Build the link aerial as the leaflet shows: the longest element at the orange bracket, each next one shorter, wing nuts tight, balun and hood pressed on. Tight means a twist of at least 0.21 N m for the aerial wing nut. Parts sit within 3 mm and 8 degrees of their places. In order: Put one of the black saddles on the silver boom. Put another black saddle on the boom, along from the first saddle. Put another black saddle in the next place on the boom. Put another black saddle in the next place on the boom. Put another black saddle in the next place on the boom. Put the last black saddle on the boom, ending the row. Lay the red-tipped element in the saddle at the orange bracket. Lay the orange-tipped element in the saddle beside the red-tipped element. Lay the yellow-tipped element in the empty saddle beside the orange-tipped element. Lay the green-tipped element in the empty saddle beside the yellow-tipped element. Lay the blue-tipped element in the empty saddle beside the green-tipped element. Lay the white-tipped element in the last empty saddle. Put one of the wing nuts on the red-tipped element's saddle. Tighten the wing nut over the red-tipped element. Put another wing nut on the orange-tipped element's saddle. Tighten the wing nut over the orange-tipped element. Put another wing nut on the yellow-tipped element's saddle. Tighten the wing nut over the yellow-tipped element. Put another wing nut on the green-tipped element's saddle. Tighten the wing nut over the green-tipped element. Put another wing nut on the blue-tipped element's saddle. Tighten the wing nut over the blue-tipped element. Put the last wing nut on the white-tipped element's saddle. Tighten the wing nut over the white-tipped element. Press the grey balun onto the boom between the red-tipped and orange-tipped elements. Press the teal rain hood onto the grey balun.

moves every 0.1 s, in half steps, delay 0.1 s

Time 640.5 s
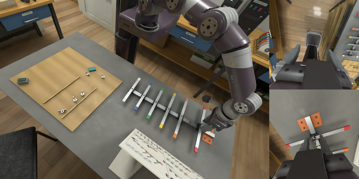C555 R606638304500600500449500414038e573543353 L619572422500600501445501416094e590481476

R498498504498394502500
R498498504498394502500
R500496502498394500500
R500496502498392500500
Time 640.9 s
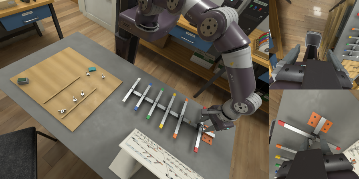C555 R606638304500600500528500404038e573543353 L619572422500600501445501416094e590481476

R500498502498392500500
R500498504500392500500
R500496504498394500500
R500496502498394500500
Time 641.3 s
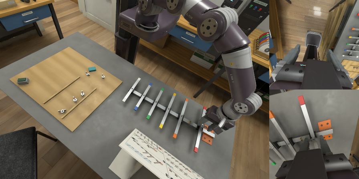C555 R606638304500600500589500455038e573543353 L619572422500600501445501416094e590481476

R498498502498392500500
R498498502498400500500
R500496502498440500500
R500498504500480500500
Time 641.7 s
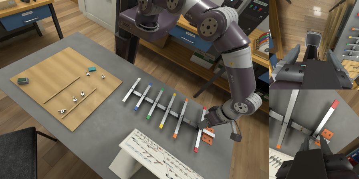C555 R606638304500600500597500523038e573543353 L619572422500600501445501416094e590481476

R500498504
R500498502500500500462
hold
hold
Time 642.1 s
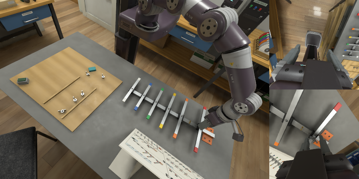C555 R606638304500600500595500532022e573543353 L619572422500600501445501416094e590481476

hold
hold
hold
R500496504500546500500
R500496504500592500500
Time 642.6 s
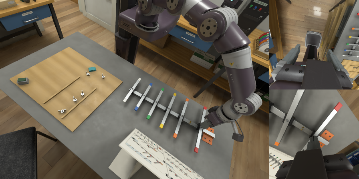C555 R606638304500600500595500532002e573544353 L619572422500600501445501416094e590481476

R500496504500608500500
R500496502502608500500
R500496502502608498500
R500496502500608498500
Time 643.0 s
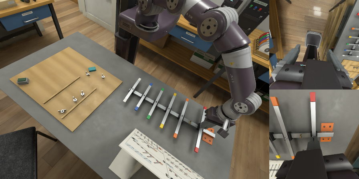C555 R605638304500600500595500468002e573543353 L619572422500600501445501416094e590481476

R500496502500608500500
R502496502502608498500
R502496504502608498500
R500496504502608498500
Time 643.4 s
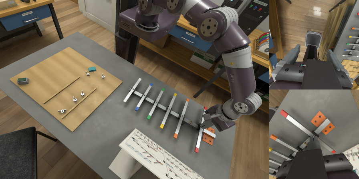C555 R606638304499600500532500405002e573543353 L619572422500600501445501416094e590481476

R500496502500608498500
R500496502500608498500
R500496502500606498500
R500496502500606498500
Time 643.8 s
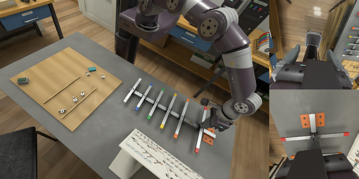C555 R605638304499600500453500412002e573543353 L619572422500600501445501416094e590481476

R500496502500608498500
R500496502500608498500
R500496502500608498500
R500496502500608500500
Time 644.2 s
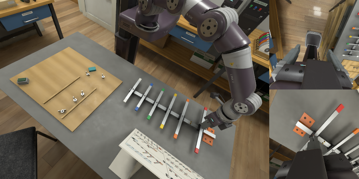C555 R606638304500600500403500474002e573543353 L619572422500600501445501416094e590481476

R500496504500606500500
R498496504500608500500
R498496504502608498500
R498496504502606498500
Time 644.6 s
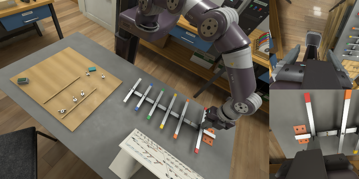C555 R606638304500600500410500544002e573543353 L619572422500600501445501416094e590481476

R498496504500606500500
R500498504500608500500
R500496504500608498500
R500496504500608498500
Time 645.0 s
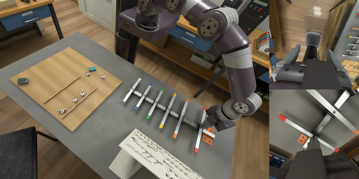C555 R606638304499600500480500598002e573543353 L619572422500600501445501416094e590481476

R500496502500608498500
R500496502500598498536
R500496502500562498500
R500496504500522498500
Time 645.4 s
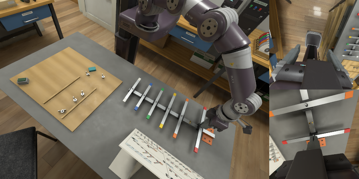C555 R605638304499600500556500583008e573544353 L619572422500600501445501416094e590481476

R500498504
R500498502500492500500
R500498502498454500500
R500498502498414500500
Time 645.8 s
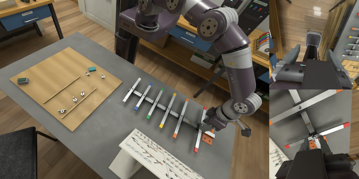C555 R606638304500600500563500578038e573544353 L619572422500600501445501416094e590481476

R500496504498394500500
R498496504498392500500
R498498502500392500500
R500498502500392500500
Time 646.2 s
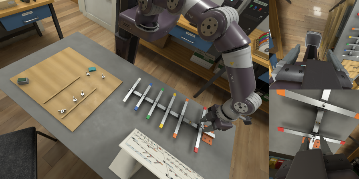C555 R606638304500600500505500600038e573543353 L619572422500600501445501416094e590481476

R500498502498392500500
R500496504498394500500
R498496504498394500500
R498498504500394500500
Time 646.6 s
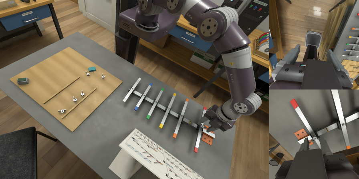C555 R606638304500600500423500564038e573543353 L619572422500600501445501416094e590481476

R500498502500392502500
R500498502498392502500
R500498502498392500500
R500496504498394500500
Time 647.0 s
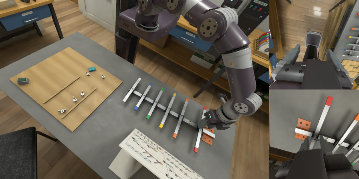C555 R606638304500600500401500488038e573543353 L619572422500600501445501416094e590481476

R498496504498394500500
R498498504500392500500
R500498502500394500500
R500498502498394500500
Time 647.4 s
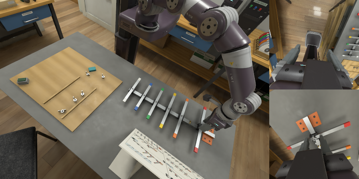C555 R606638304500600500441500420038e573543353 L619572422500600501445501416094e590481476

R500498502498392500500
R500496504498392502500
R498496504498394500500
R500496502498394500500
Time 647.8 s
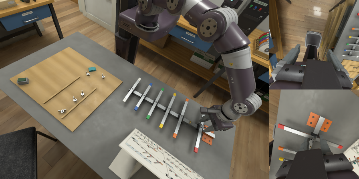C555 R606638304500600500518500402038e573544353 L619572422500600501445501416094e590481476

R500498502498392500500
R500498502498392500500
R498498502498394500500
R498498504498394500500
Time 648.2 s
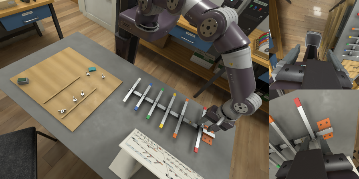C555 R606638304500600500584500446038e573543353 L619572422500600501445501416094e590481476

R500496504498392500500
R500496502498400500500
R500498502500440500500
R500498502500478500500
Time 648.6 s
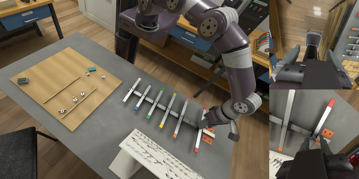C555 R606638304500600500598500522038e573543353 L619572422500600501445501416094e590481476

hold
R500496504498500500462
hold
R500498504500502500500
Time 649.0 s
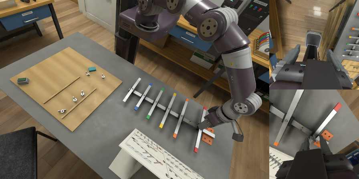C555 R606638304500600500595500532024e573543353 L619572422500600501445501416094e590481476

hold
hold
hold
R498502502502524500500
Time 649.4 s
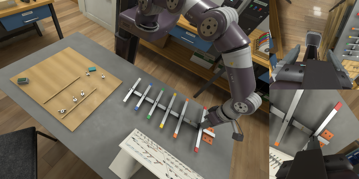C555 R606638304500600499595500531002e573543353 L619572422500600501445501416094e590481476

R498506502502568500500
R498510502502600500500
R500512502502610500500
R500514502502612500500
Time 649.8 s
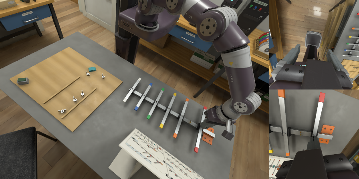C555 R605638304500600499599500488002e573544353 L619572422500600500445501416094e591481476

R502516502502612498500
R502516502502612498500
R504516502502612498500
R504514500502610498500
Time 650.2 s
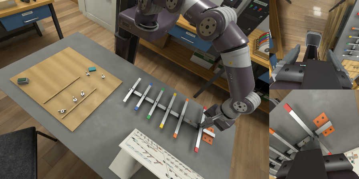C555 R605638304499600499548499412002e573544353 L619572423500600500445500416094e591481476

R504514500502612498500
R504514498502612496500
R504514498500612496500
R504514496500612498500
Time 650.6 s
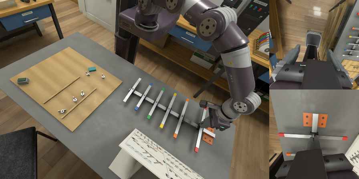C555 R605638304499600500477500403002e573544353 L619572423500600500445500416094e591481476

R504514496500612498500
R502514496500612498500
R502514496500612498500
R500514496500612498500
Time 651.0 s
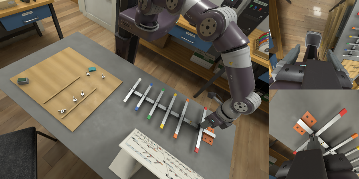C555 R606638304500600500408500461002e573544353 L619572423500600500445500416094e591481476

R500514496500612500500
R498514498502600500500
R498514498502582498500
R496514498500572498500
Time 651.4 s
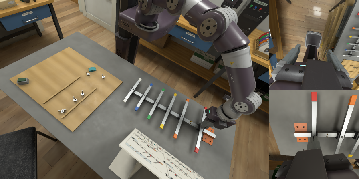C555 R606638304500600500407500537002e573544353 L619572423500600500445500416094e591481476

R496516498502570500500
R494516498502568500500
R494516500502568500500
R494516500500554500500
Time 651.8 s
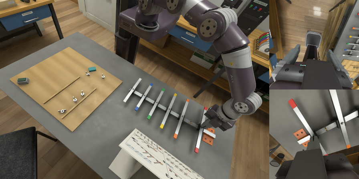C555 R606638304500600500437500577002e573544353 L619572423500600500445500416094e591481476

R494516501500528500500
hold
R494516501502504500500
hold
hold
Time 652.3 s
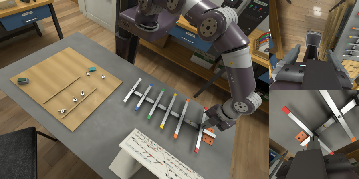C555 R606638304500600499450501587002e573544353 L619572422500600500445500416094e591481476

R494510501
R494506501502502500527
hold
hold
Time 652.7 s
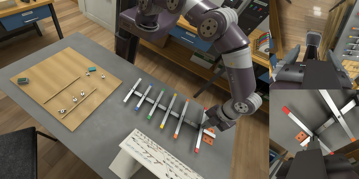C555 R606639304500600500450500587017e573544353 L620573422500600501445501416094e591481476

hold
R498492504498500500494
R494480503
R486468505
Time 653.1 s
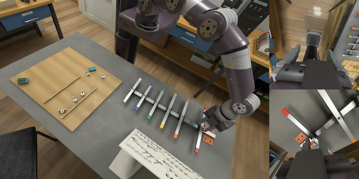C555 R605639304500600500451500587023e573544353 L619572422500600501445501416094e590481476

R451472510
R416486517500502500500
R398492520500504500500
R392496521
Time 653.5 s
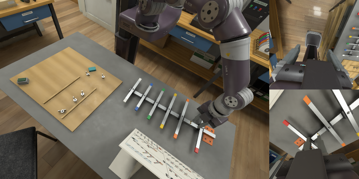C555 R593634306501600499452501588023e567534354 L619572422500600501445501416094e590481476

R392498521502504502500
R392500519
R390500519500504502500
R390498521500504502500
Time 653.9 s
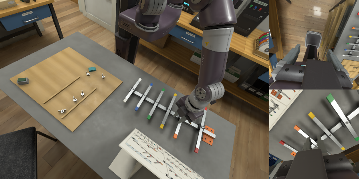C555 R569634310501600500454500589023e555524354 L619572422500600501445501416094e591481476

R390498521500504502500
R390498519500504502500
R390498517502504502500
R390500515502504502500
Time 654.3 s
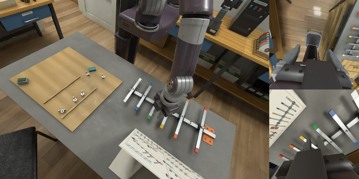C555 R546634314501600499457501590023e541519354 L619572422500600501445501416094e591481476

R389500511500504502500
R389498509500504502500
R389498507500504502500
R387498503500504502500
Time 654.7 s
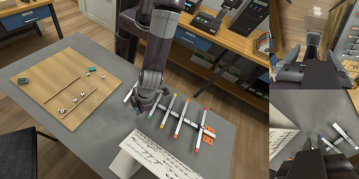C555 R522634316501600500459501591023e527518355 L619572422500600501445501416094e591481476

R388498501500504502500
R388498499500504502500
R390498495500504502500
R388498493500504502500
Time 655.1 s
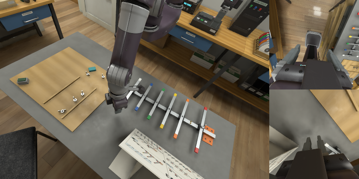C555 R501634316501600500462501592023e512519356 L619572422500600501445501416094e591481476

R388498493500504502500
R388498491500504502500
R388498491500504502500
R390498491500504502500
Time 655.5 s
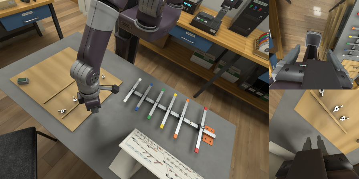C555 R474634314501600500465500594023e498524356 L619572422500600500445500416094e591481476

R390498491
R393500489498504502500
R401508490
R414516493
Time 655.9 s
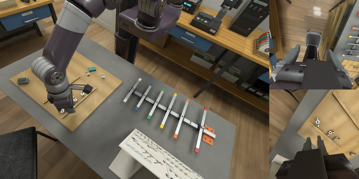C555 R451634312501600500468500595023e486534357 L619572422500600500445500416094e591481476

R442524495
R470528498
R488520499
R498508500
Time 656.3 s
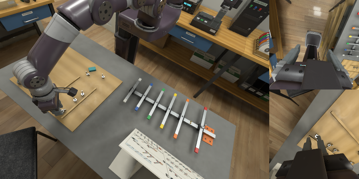C555 R440640311501600500468500595023e479546357 L619572422500600500445501416094e591481476

hold
hold
hold
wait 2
R504498500
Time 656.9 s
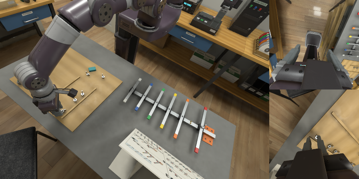C555 R440641311500600500468500595023e479547357 L619572422500600501445501416094e591481476

hold
hold
hold
R503498514500502500500
R504500526500504500500
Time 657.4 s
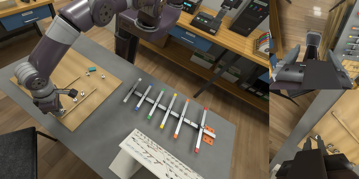C555 R440641311500600500468500595023e479547357 L619572422500600501445501416094e591481476

R502504520
R501510508
R500516502
R500518500
